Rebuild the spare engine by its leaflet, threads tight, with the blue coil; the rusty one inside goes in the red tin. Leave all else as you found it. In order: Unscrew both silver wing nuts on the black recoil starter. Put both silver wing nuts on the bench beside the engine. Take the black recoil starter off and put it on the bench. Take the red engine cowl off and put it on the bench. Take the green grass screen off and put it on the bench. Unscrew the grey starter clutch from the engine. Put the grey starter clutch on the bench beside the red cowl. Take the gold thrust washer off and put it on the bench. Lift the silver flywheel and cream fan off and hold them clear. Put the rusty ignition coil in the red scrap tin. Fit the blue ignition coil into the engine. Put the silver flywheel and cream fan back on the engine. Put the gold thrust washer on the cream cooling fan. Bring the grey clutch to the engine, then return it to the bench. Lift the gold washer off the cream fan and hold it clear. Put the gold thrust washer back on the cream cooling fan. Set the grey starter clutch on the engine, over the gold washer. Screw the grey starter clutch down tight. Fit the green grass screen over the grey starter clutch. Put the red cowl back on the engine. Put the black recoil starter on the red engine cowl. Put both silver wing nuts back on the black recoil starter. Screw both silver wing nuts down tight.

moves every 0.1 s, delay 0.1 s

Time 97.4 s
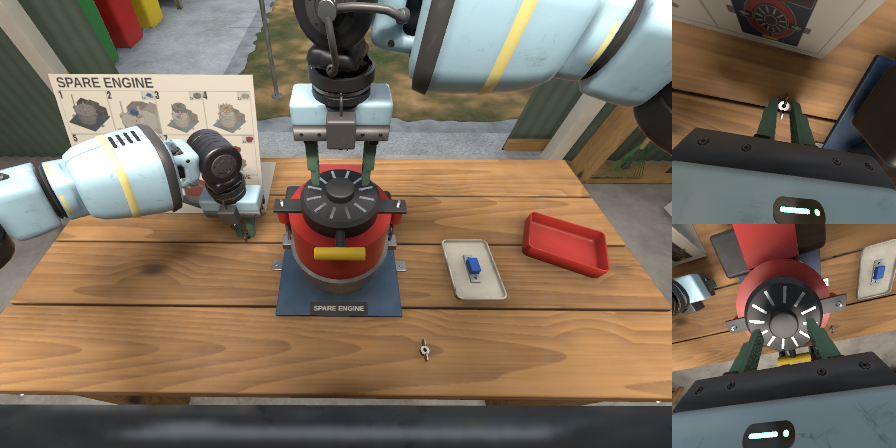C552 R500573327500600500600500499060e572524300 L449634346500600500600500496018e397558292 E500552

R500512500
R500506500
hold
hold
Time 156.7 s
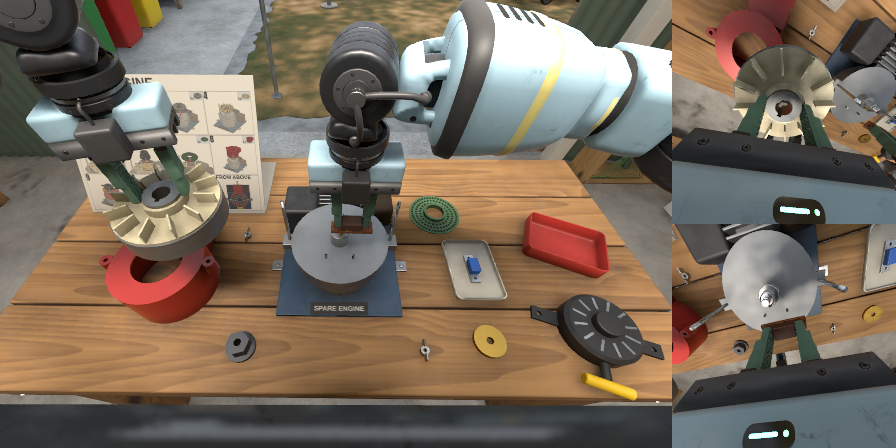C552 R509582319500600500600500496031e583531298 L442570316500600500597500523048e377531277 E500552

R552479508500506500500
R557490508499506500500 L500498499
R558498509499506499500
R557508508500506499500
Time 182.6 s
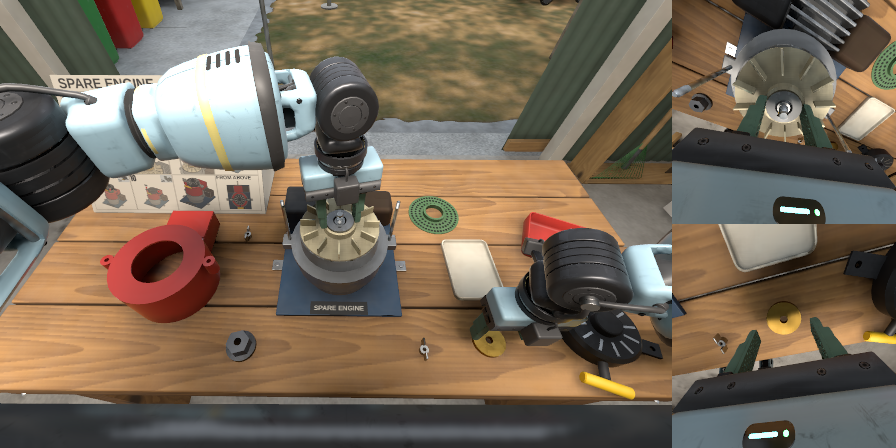C552 R567625289500600500600500499070e635551258 L501599327500600499598501520048e428542302 E500552

L500499500501501500500
L500499499
L500500498500501500500
hold
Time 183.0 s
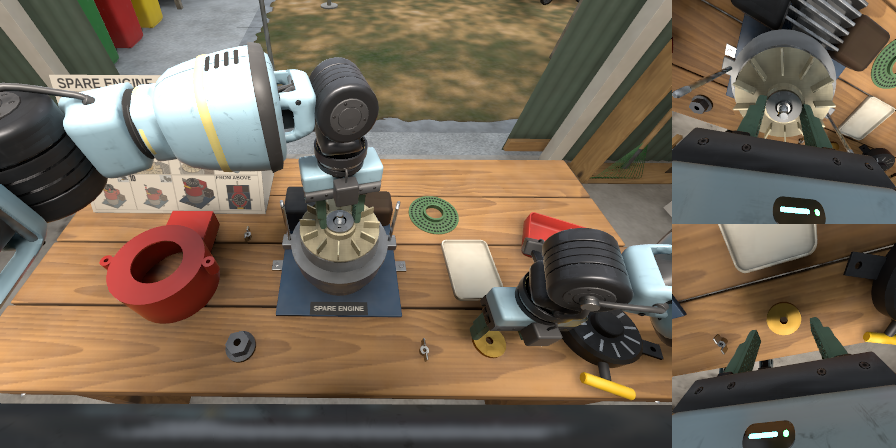C552 R567625289500600500600500499070e635551257 L501599327500600500598500519048e427542302 E500552

L500500498500501500500
L501499499
L501499500
L502500500
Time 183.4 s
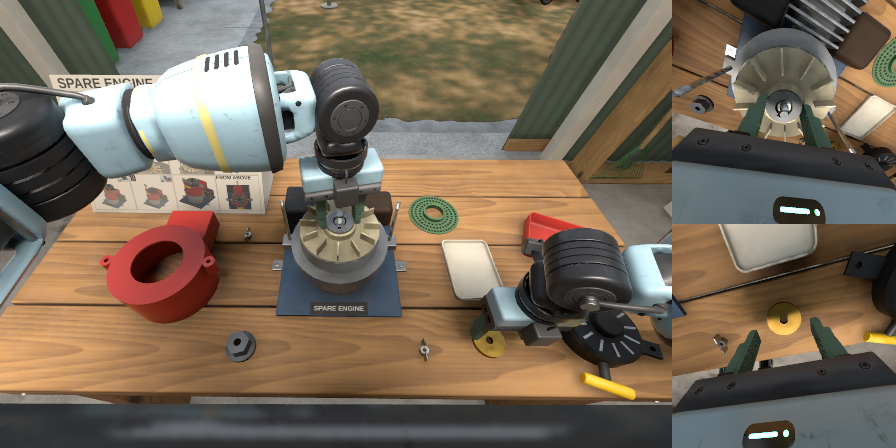C552 R567625289500600500600500499070e635551258 L501599327500600500598500518048e428542302 E500552

hold
L502499499
L503500499
L503500498
L503499497
hold
L503499496
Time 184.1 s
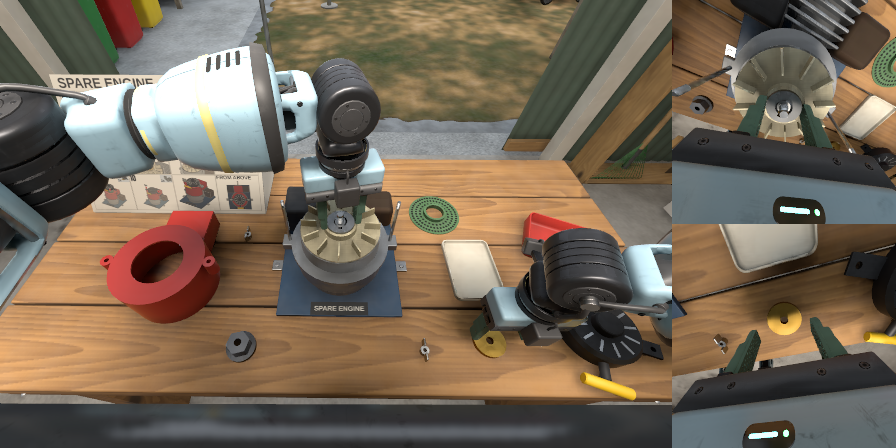C552 R567625289500600500600500499070e635551257 L501599327499600501598500518048e428542302 E500552

L502500497500501498500
L501499498501501497500
L501499499502501496500
hold
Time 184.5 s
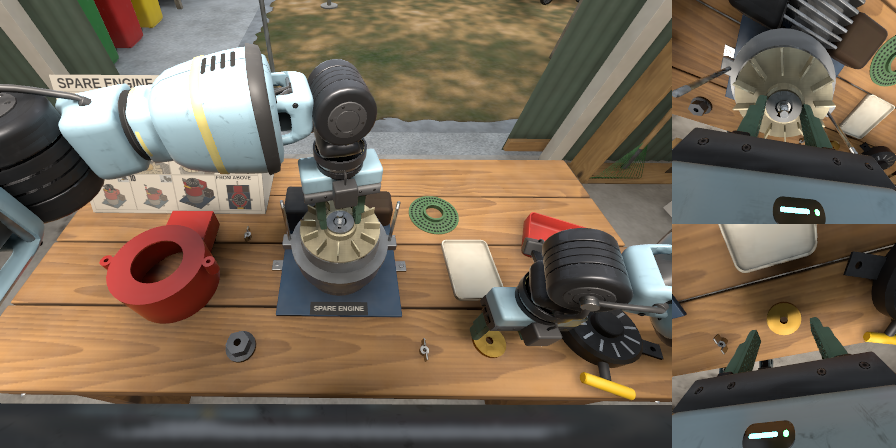C552 R567625289500600500600500499070e635551257 L501599327502600503598498517048e426543302 E500552

L501497500500501498500
L501496501
L500497501500501499500
L500498501
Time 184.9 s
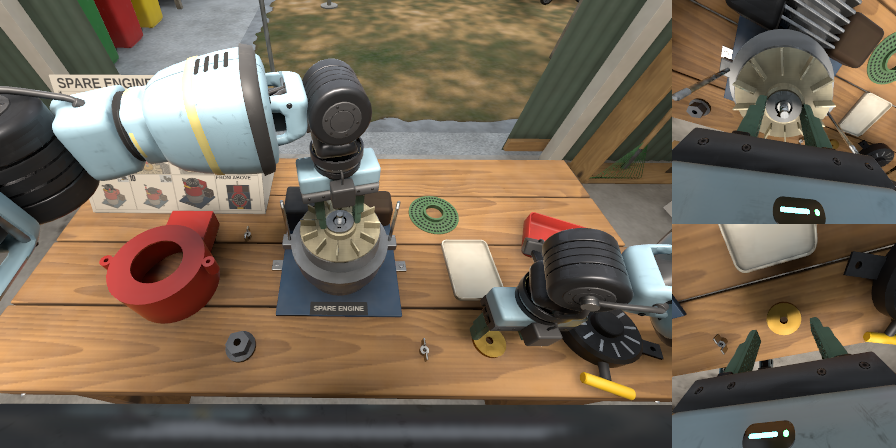C552 R567625289500600500600500499070e635551257 L501598327503600503599496516048e425543302 E500552

L500500501501501499500
L500501501
hold
L500501500
L499500500
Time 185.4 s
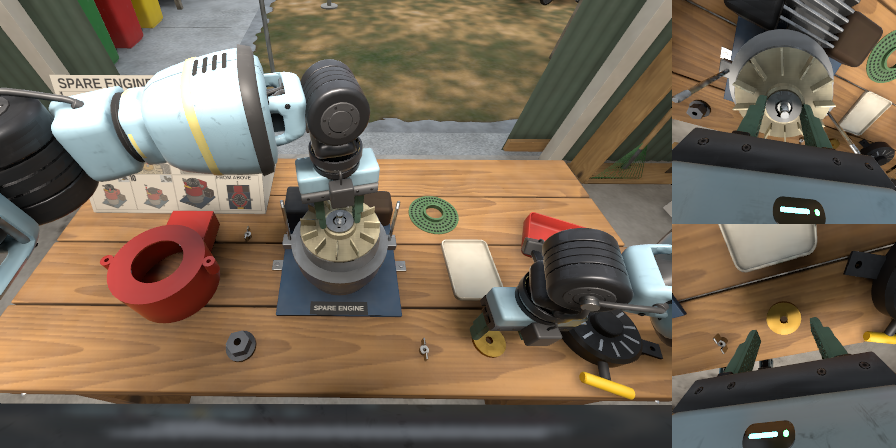C552 R567625289500600500600500499070e635551258 L501599327504600503599496515048e425543302 E500552

L498500500500500500500
hold
L497501500
L496500500
L495500500
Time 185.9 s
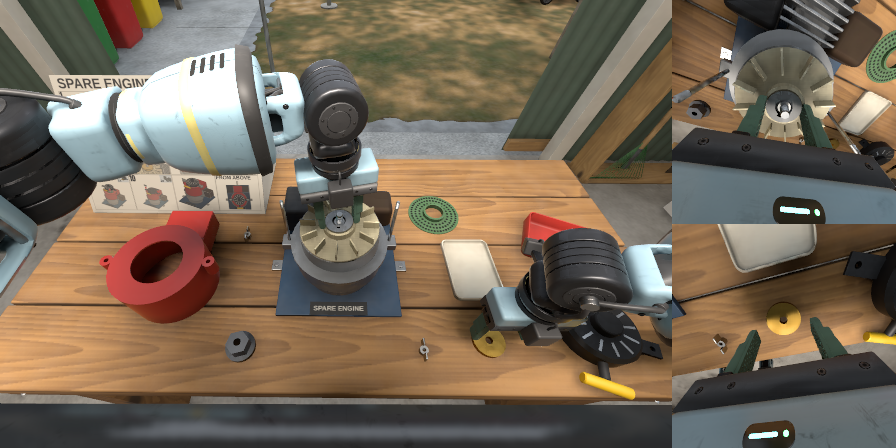C552 R567625289500600500600500499070e635551258 L501599327504600503599495515048e424543302 E500552

L494500500
L494501501500500500500
L497501501501500499500
L499501502502500497500
L500500502502500496500
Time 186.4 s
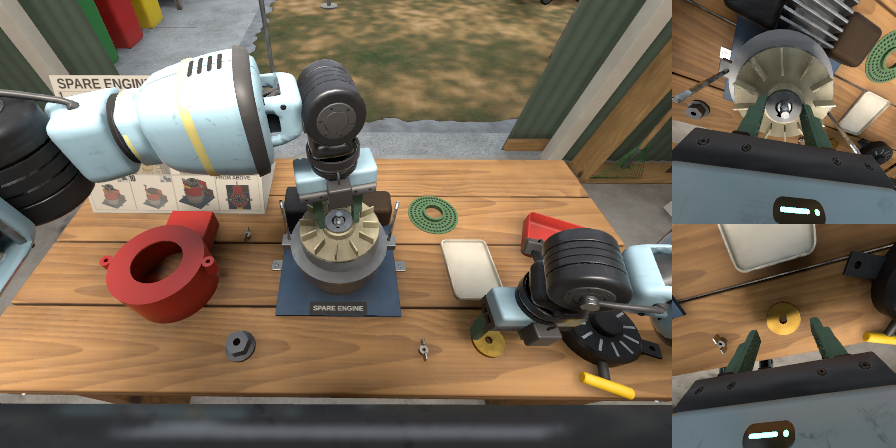C552 R567625289500600500600500499070e635551258 L501599327505600504599494515048e423543302 E500552

L500499502
L501498502501499498500
L502497501
L502498501
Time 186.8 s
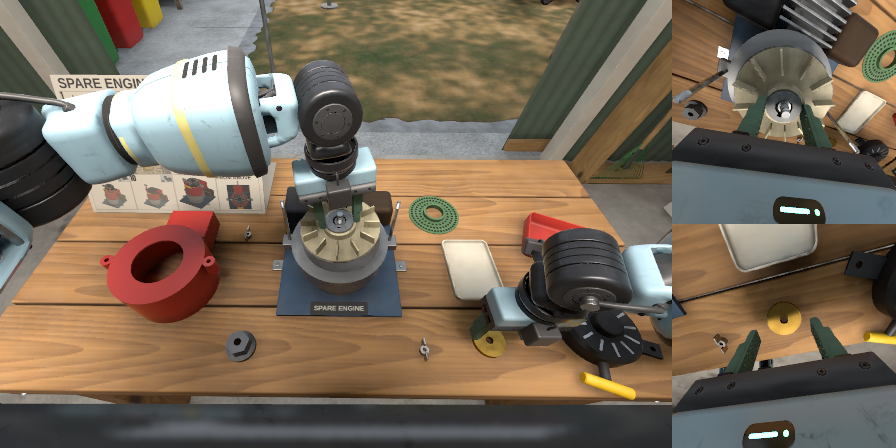C552 R567625289500600500600500499070e635551258 L501598327508600504598492516048e423544302 E500552

L502498500
L502499500
L502499502
hold
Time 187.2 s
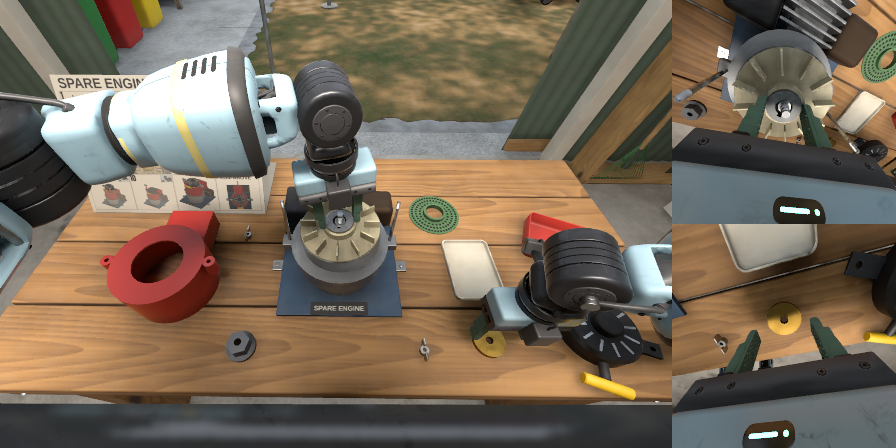C552 R567625289500600500600500499070e635551258 L501598327508600504598492516048e423544302 E500552

L501499503
hold
L502499505
L502499506
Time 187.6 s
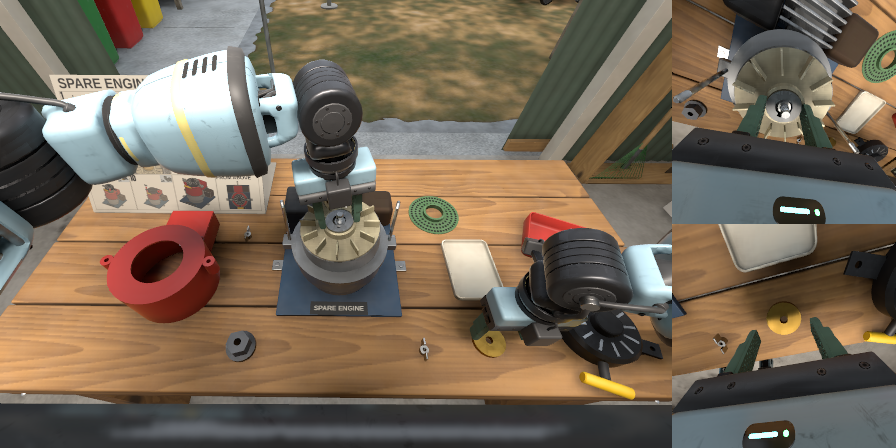C552 R567625289500600500600500499070e635551258 L501598327507600503598492516048e423544302 E500552

L501499506
L501498505
L500497504
L500496502
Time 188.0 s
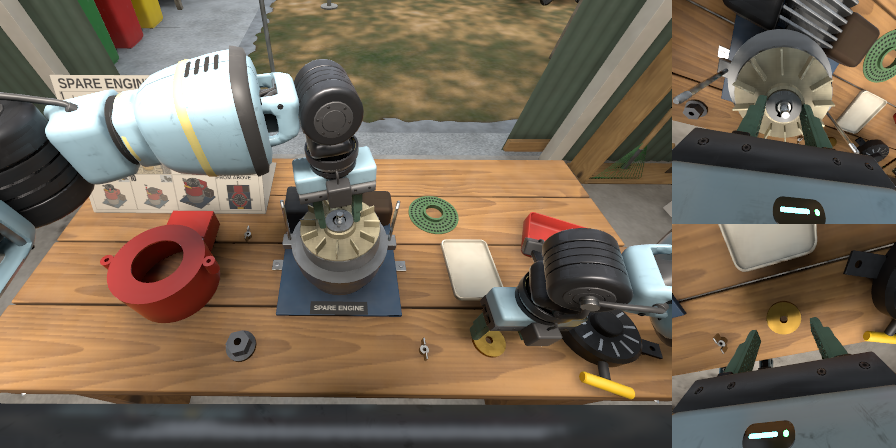C552 R567625289500600500600500499070e635551258 L501598327507600503598493516048e423544302 E500552

L499496501502501499500
L499497500502501499500
L500499500
L500500500501500499500
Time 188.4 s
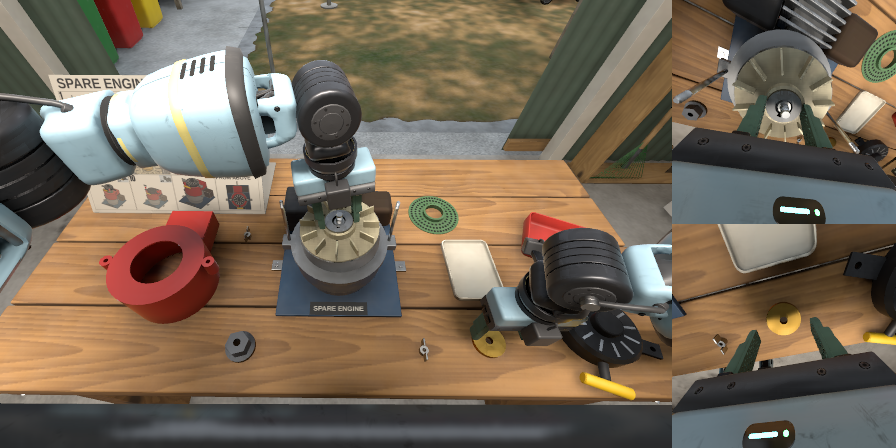C552 R567625289500600500600500499070e635551257 L501598327508600505598492516048e422544301 E500552

L500501500500499499500
L500501500500498499500
hold
L500500500
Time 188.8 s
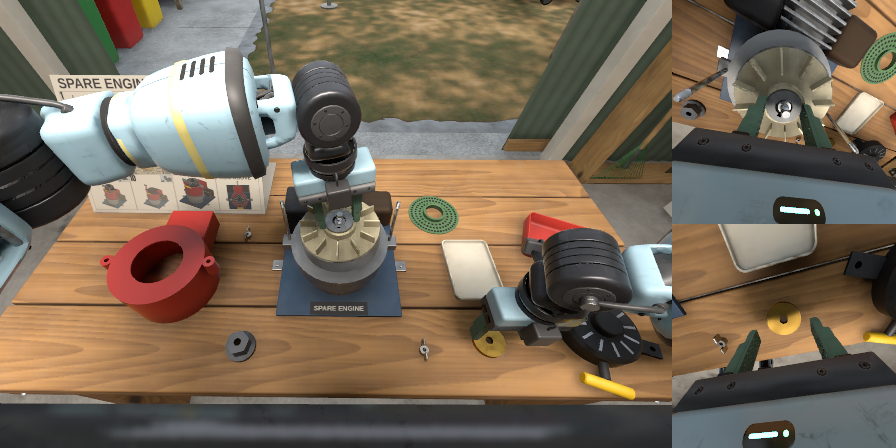C552 R567625289500600500600500499070e635551258 L501598327508600505598491518048e422544302 E500552

L501500500500501499500
hold
L501499501
hold
L503499501
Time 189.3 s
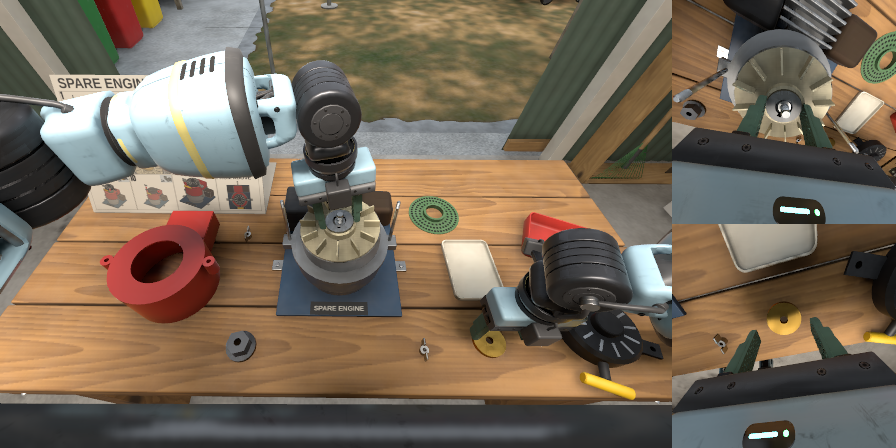C552 R567625289500600500600500499070e635551258 L501598327508600504598491517048e422544302 E500552

hold
L504498501
L505498501
L506498501
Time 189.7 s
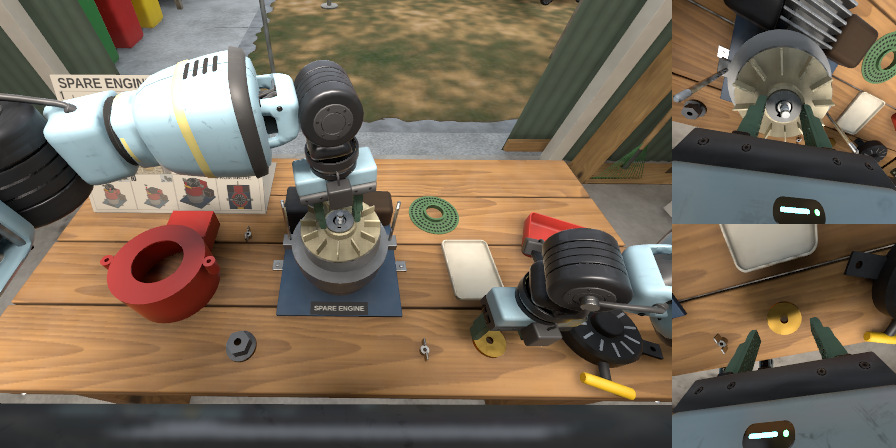C552 R567625289500600500600500499070e635551258 L501598327507600504598492517048e423544302 E500552

L507498501
L506498500501501498500
L505498500
L503498500501501497500
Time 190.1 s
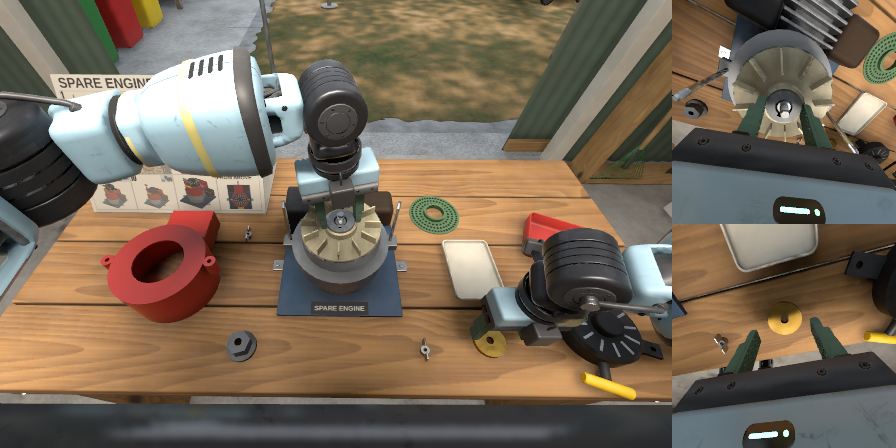C552 R567625289501600500600499499070e635551258 L502598327506600504598494516048e424544302 E500552

L501499500
L500499500
L499499499
hold
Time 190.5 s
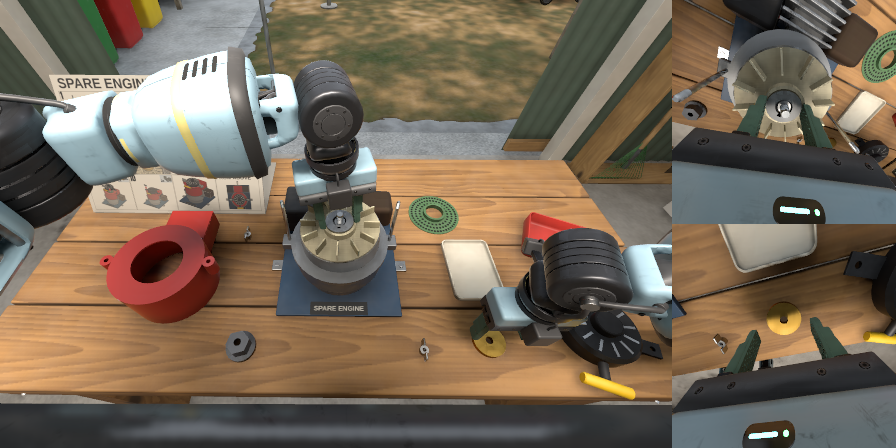C552 R567625289500600500600500499070e635551258 L501598327508600505598492516048e422544302 E500552

hold
L499500500
hold
L500500500
L500499499
L500500498
hold
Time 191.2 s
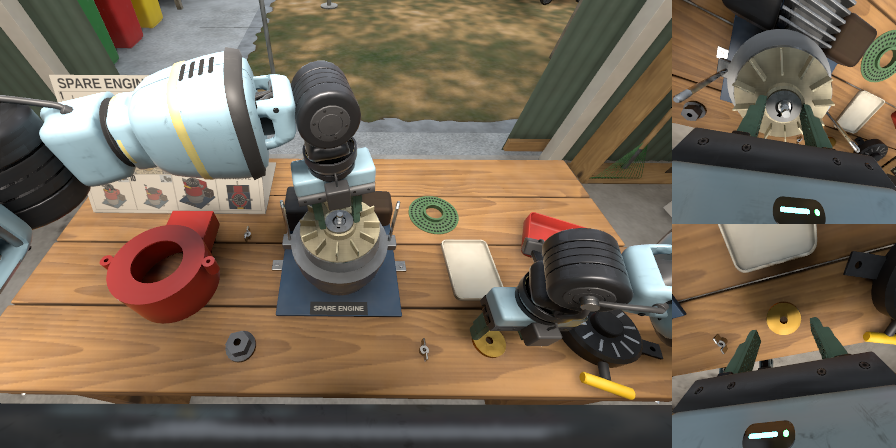C552 R567625289500600500600500499070e635551257 L501598327508600505598491516048e422544301 E500552

L501499497
L501500495
hold
L501499494
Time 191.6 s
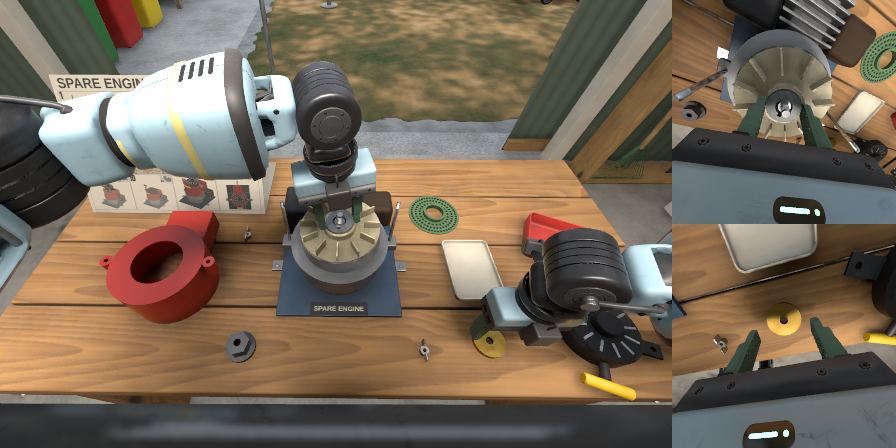C552 R567625289500600500600500499070e635551257 L501598326508600506598491516048e422544301 E500552

L501498494
L501497496
L501496498
L501496499
L501497500
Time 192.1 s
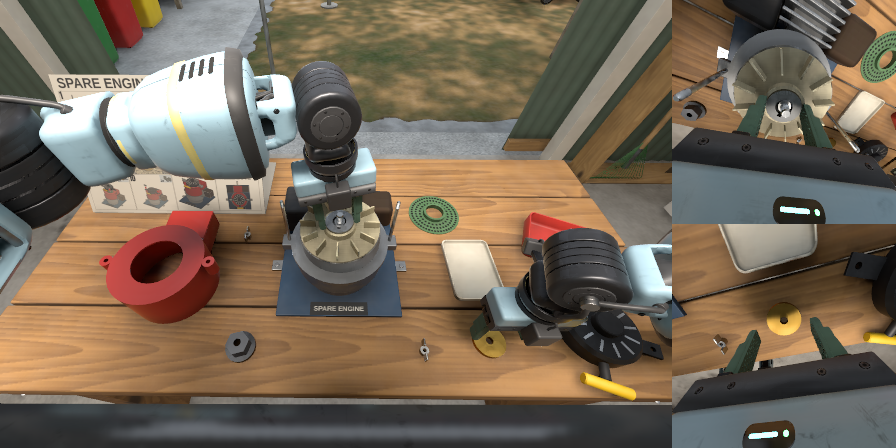C552 R567625289500600500600500499070e635551257 L501598327508600505598491516048e422544301 E500552

L501499500
L501500500
L501501500
hold
L501500500
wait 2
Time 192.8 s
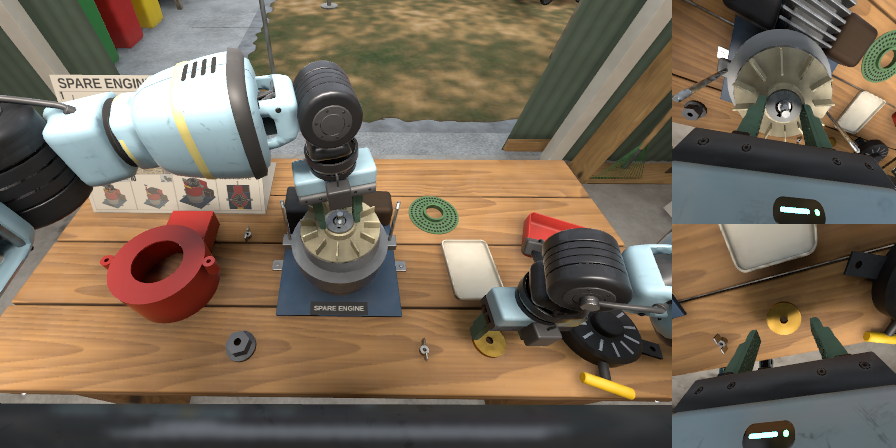C552 R567625289500600500600500499070e635551258 L501598327508600505598492516048e423544302 E500552

L500499500
hold
L500499499
L500500498
L498500498
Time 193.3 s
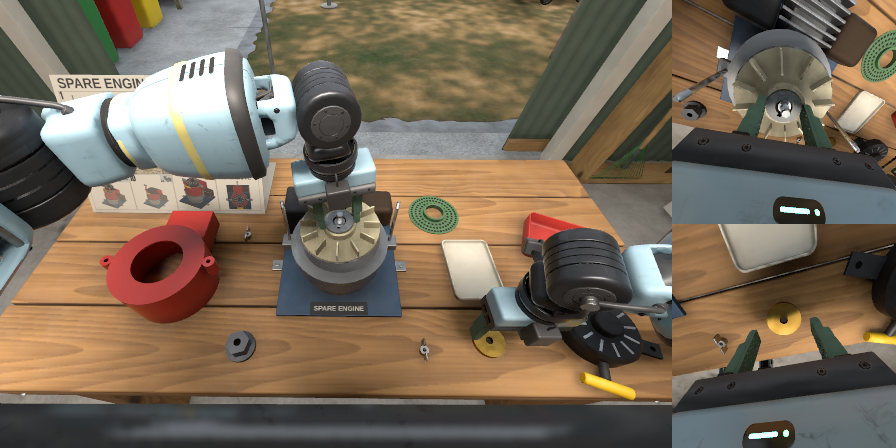C552 R567625289500600500600500499070e635551257 L501598327508600505598491516048e422545301 E500552

hold
L497500498
L496500497
L495500497
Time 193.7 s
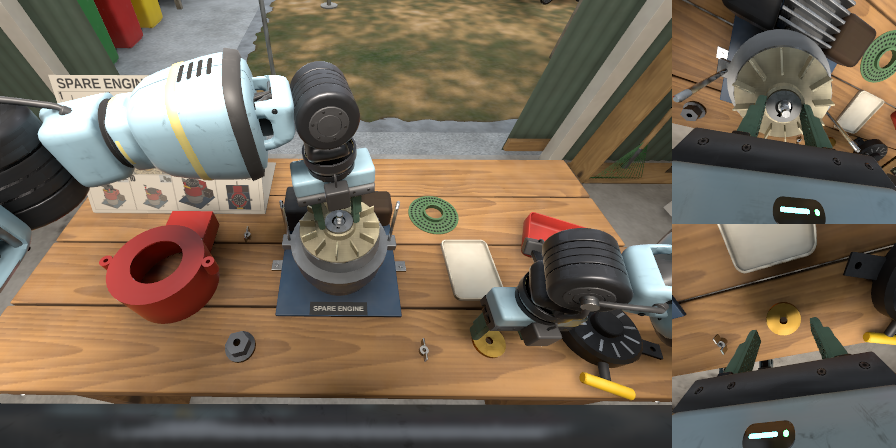C552 R567625289500600500600500499070e635551257 L501598327509599506598491516048e421545301 E500552

hold
L497501499
L498500500
L499500501
L500500502
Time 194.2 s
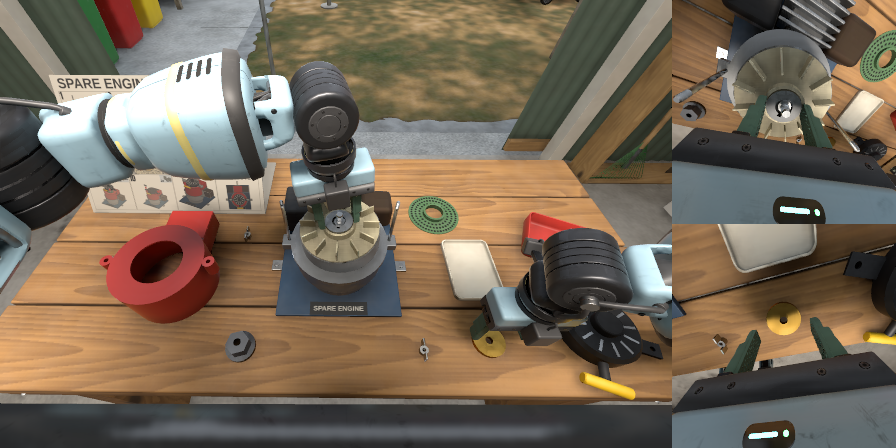C552 R567625289500600500600500499070e635551258 L501598327509599505598491516048e422545301 E500552

L501500502
L502500502
hold
L502499501
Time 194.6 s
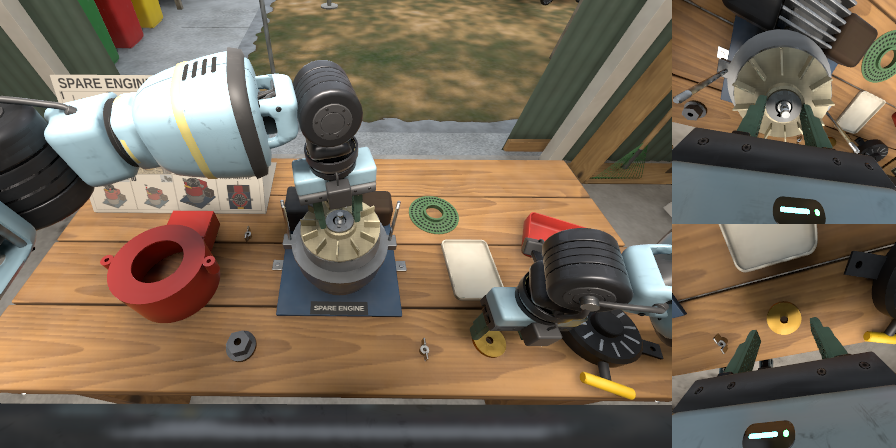C552 R567625289500600500600500499070e635551258 L501598327507600504598492516048e423545302 E500552

L501499501
hold
L501499502
L500499503
hold
L499499503
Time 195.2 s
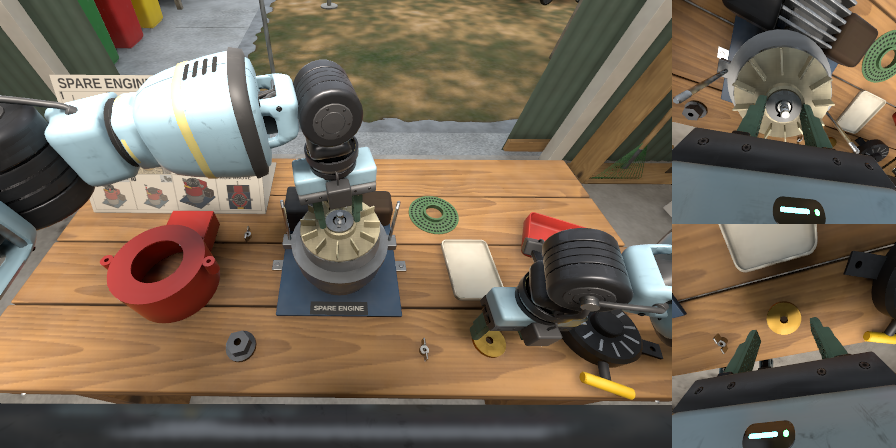C552 R567625289500600500600500499070e635551258 L501598327508600504598492516048e423545302 E500552

L499499505
L498499506
hold
hold
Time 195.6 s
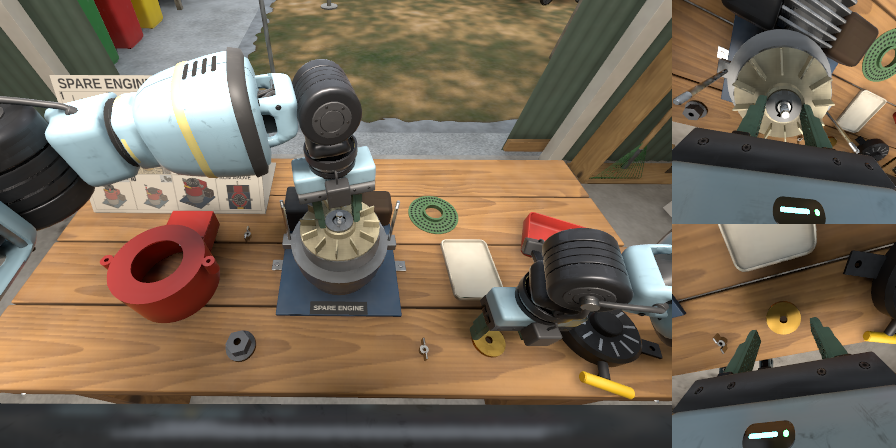C552 R567625289500600500600500499070e635551258 L501598327508600503598492515048e423545302 E500552

hold
L497501506500500503500
L496503505499500507500
L496505505499499506500
L496507505
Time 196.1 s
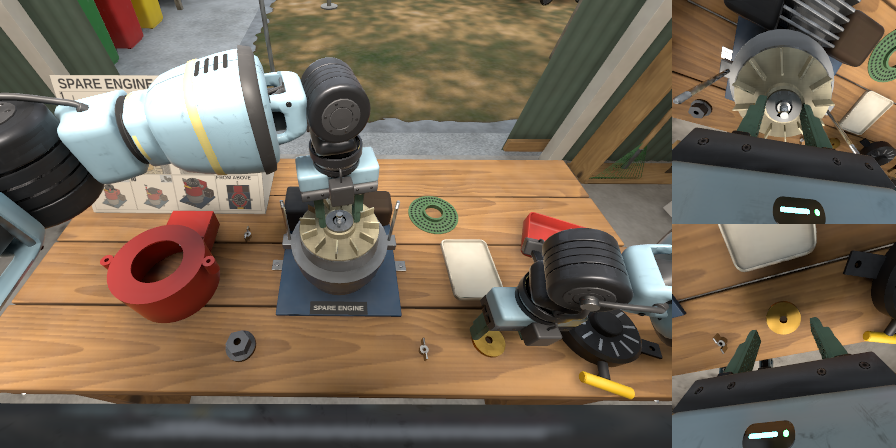C552 R567625289500600500600500499070e635551258 L501599328502600501599498515048e425544302 E500552

L496507505
L496508505
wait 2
R500505502 L496505505
R500510502 L496501505
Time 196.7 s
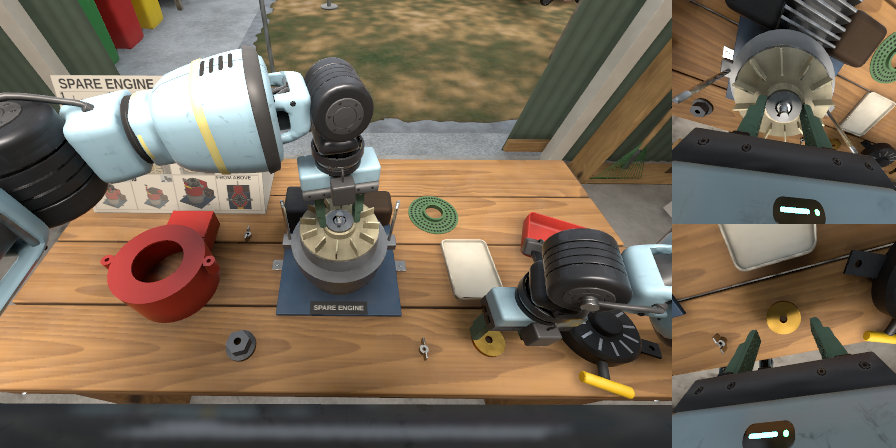C552 R567625289500600500600500499070e635551258 L501599328502600501599498515048e426545303 E500552

R499516502 L496495505
R499519501 L496490505
R500517500 L496484505
R500513500 L496481504
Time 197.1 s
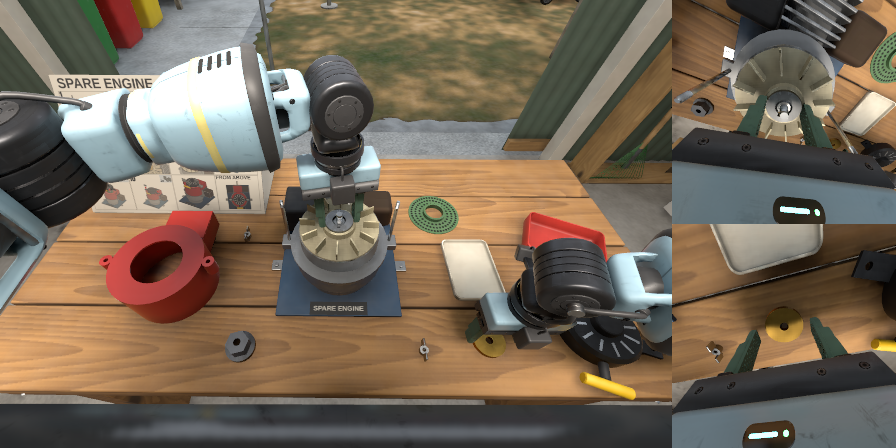C552 R567632289500600500600500499070e634555258 L501597327502600500599499515048e426543302 E500552

R499508500 L496481503
R499504500500500500469 L499489500
L500494500
hold
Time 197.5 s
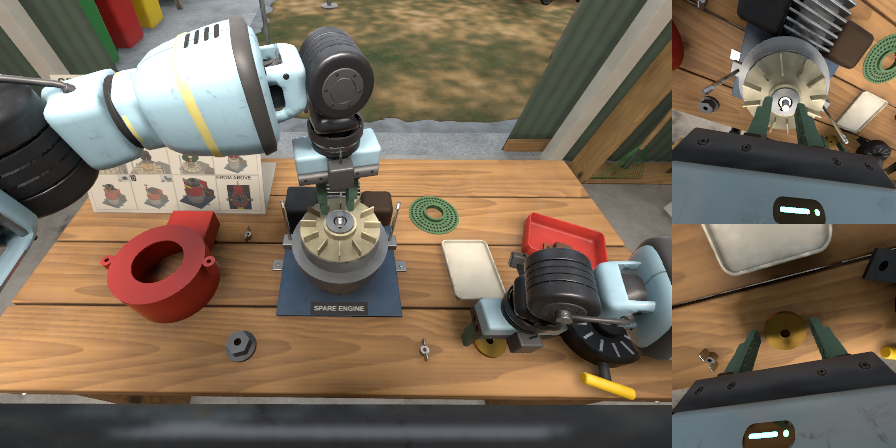C552 R567635289500600500600500499065e633556259 L500591328501600501599499516032e426541302 E500552

hold
R499493500 L500494500499500501500
R497485502 L498487498499499501516
R490474507 L492484491499497500500
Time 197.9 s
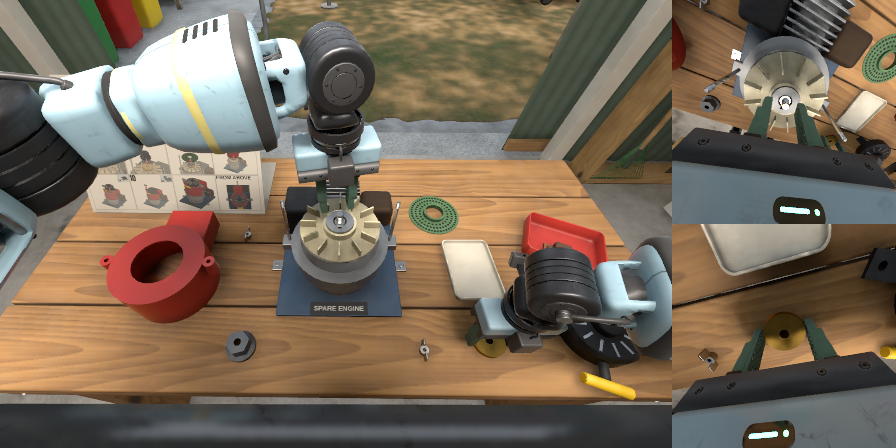C552 R567633289500600500600500499055e633555259 L500589328500600501599500516032e426539302 E500552

R480465511 L483488483499494500500
R469460518 L472500473500489500500
R461460523 L464513465500486500500
R457460525e467485542 L460522461500485500500
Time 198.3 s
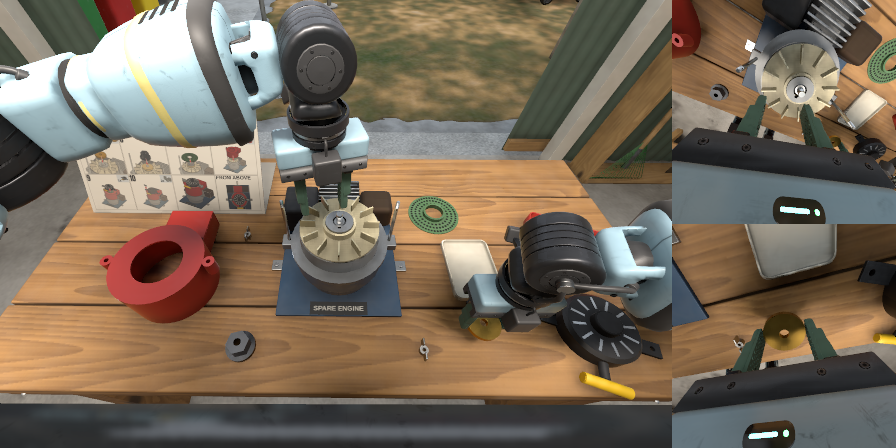C552 R559620294500600500600500499055e629552267 L493585321500600500597500525048e418538301 E500552

R456460526e463482540 L460527460499484501500e456512484
R456461526e462482536 L462533461499485501500
R456461525e461482532 L465537464500486500500
R455464526e456482530 L466541466500486500500
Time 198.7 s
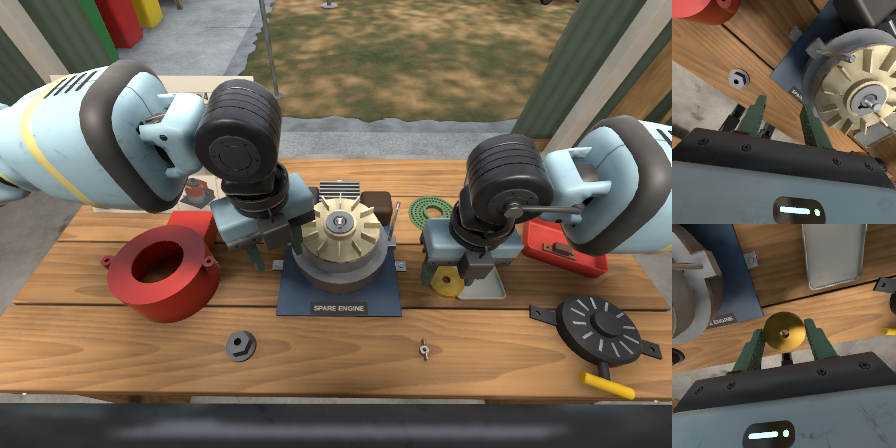C552 R538601306501600500600499499055e609543287 L474599303500600501587500549048e395547292 E500552

R454466527 L468541467499487500500
R452472528 L471542470499489500500
R450477529 L475539475500490500500
R452487528 L484532484500493500500
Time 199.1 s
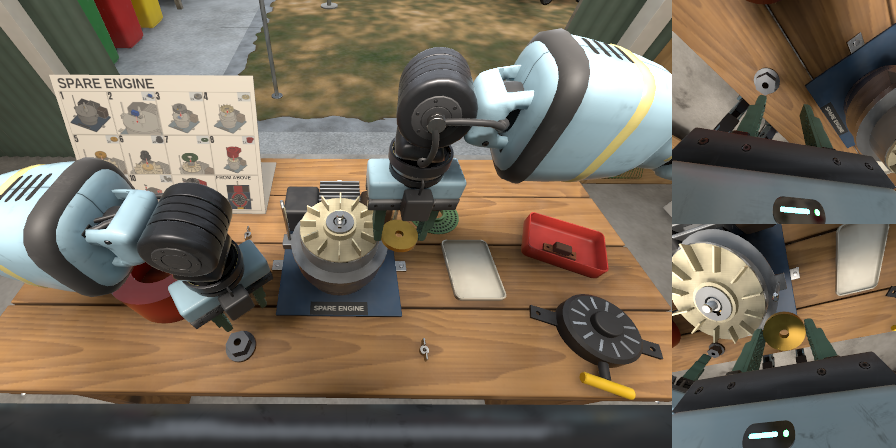C552 R520588316501600500600499499055e594538296 L462614290500600500578500563048e385554284 E500552

R457495525 L491523492
R471503518 L497512497500499501500
R484507511 L500505499
R494507505
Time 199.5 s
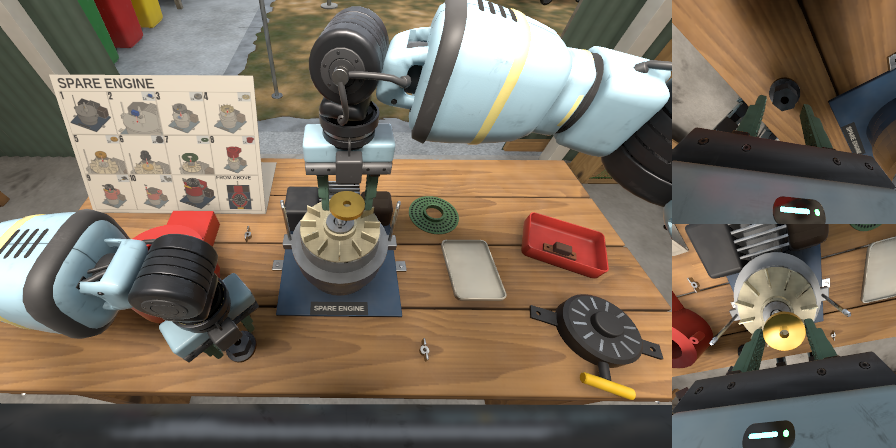C552 R502585326501600499600499499055e574536301 L457625285500600500573500568048e381560279 E500552

R499504501
hold
hold
hold
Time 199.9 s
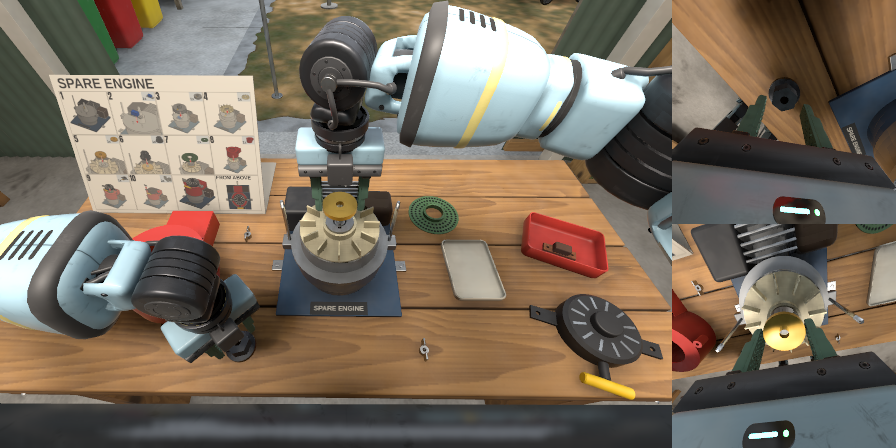C552 R500587328500600500600500499055e572537301 L457625286500600500573500568048e381560279 E500552

hold
hold
R500500500
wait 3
R499501500
R499502500
R499504499
R500505499
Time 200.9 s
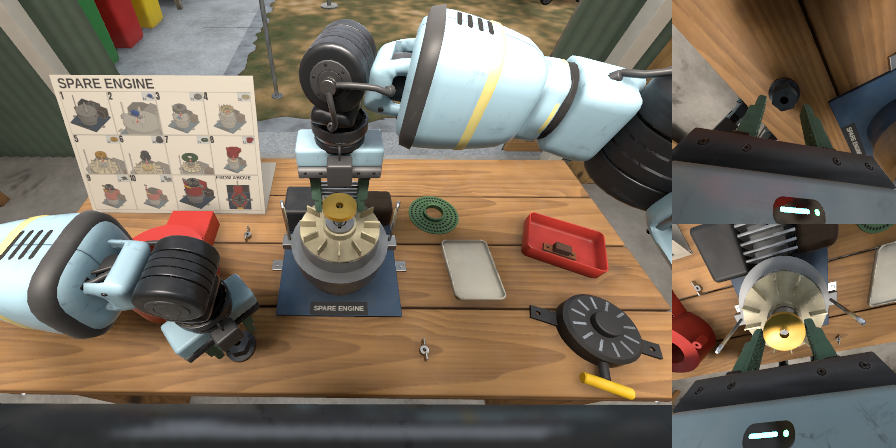C552 R500589328500600500600500499055e572538301 L457625286500600500573500568048e381560279 E500552

R500505500
R500505500
R500505500
R500505500
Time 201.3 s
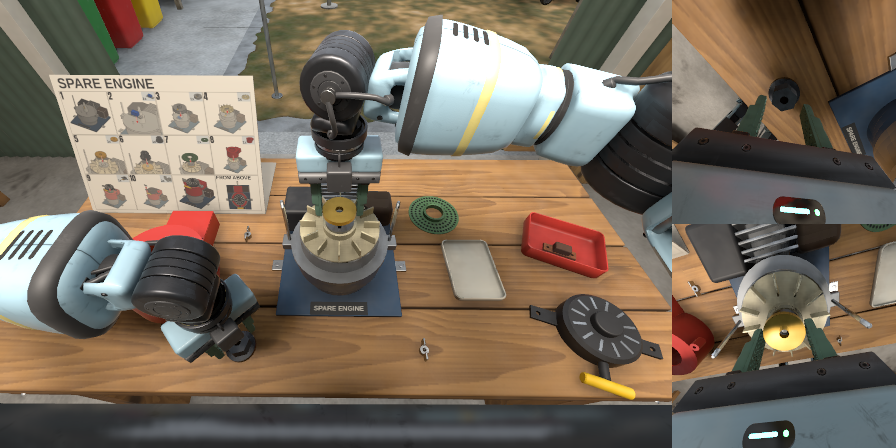C552 R500591328500600500600500499055e572539301 L457625286500600500573500568048e381560279 E500552

R500505500
R500505500
R500505500
R500505500
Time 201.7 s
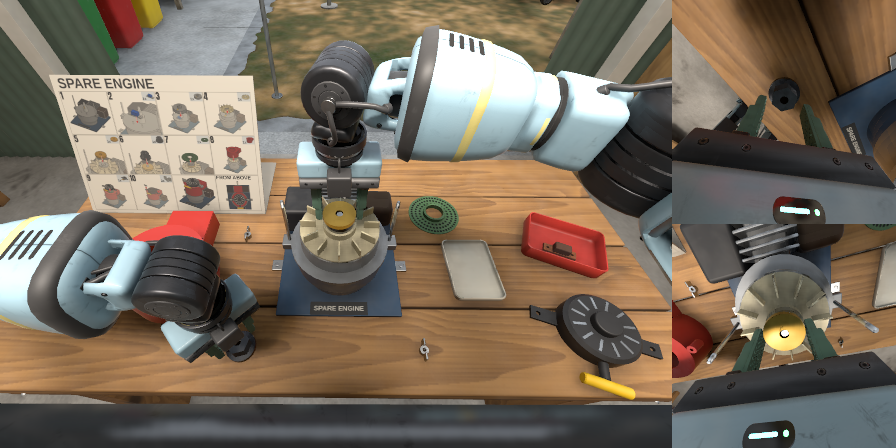C552 R500593328500600500600500499055e572540301 L457625286500600500573500568048e381560279 E500552

R500506500
R500506500
R500505500
R500503500
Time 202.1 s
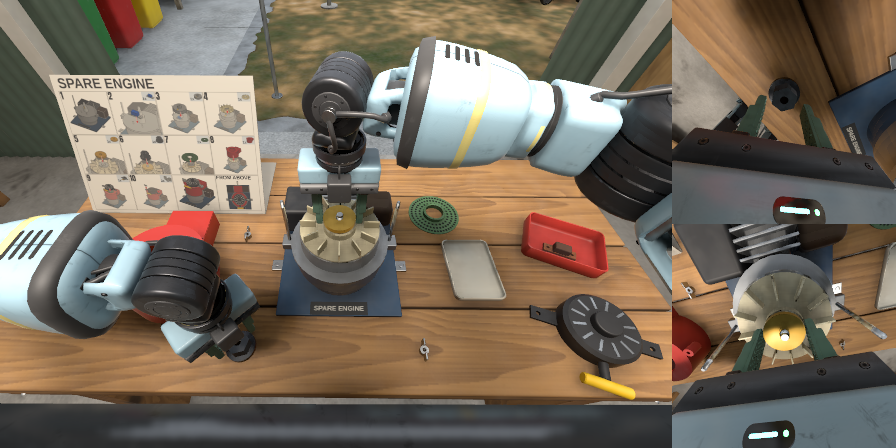C552 R500596328500600500600500499055e572542301 L457625286500600500573500568048e381560279 E500552

R500502500
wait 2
L499505501
L499511501e501502500
L499515501
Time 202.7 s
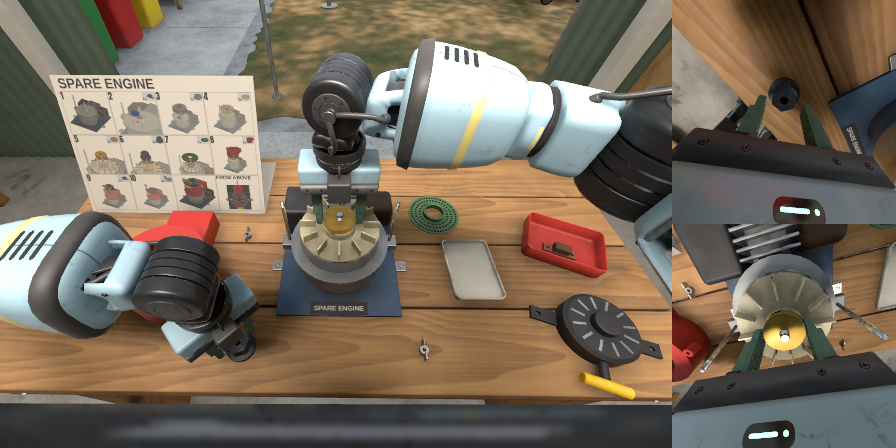C552 R500596328500600500600500499055e572542302 L457626286500600500573500568048e381561279 E500552

L500516501
L500511500
L500505501
hold
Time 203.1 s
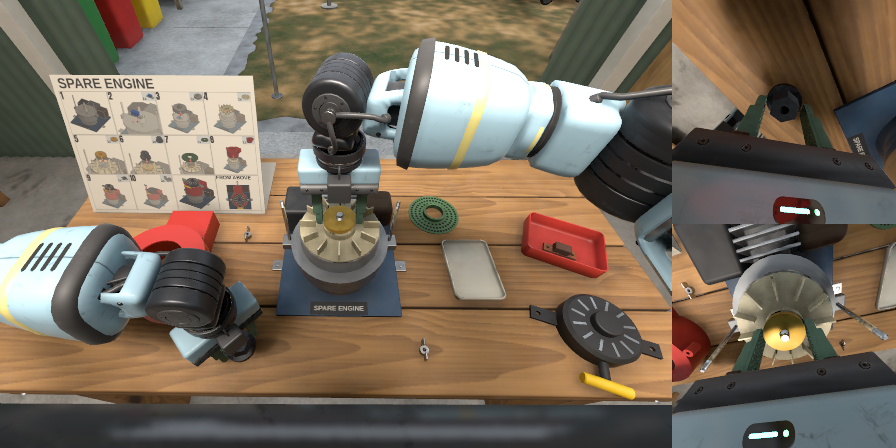C552 R500596328500600500600500499055e572542302 L457632286500600500573500568048e381563279 E500552

hold
hold
R500503500500500500515 L500500500500500500474
hold
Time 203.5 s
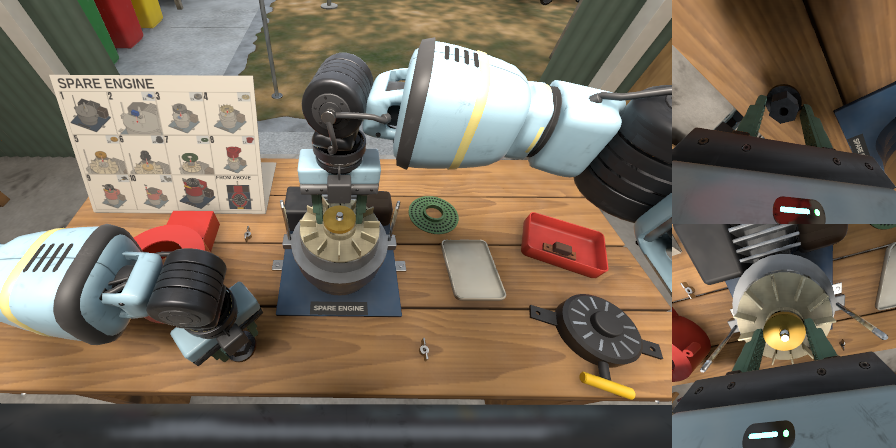C552 R500596328500600500600500499056e572542302 L457632286500600500573500568048e381563279 E500552

hold
hold
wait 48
R500495500 L500494500
R501487500 L501486501500499500500
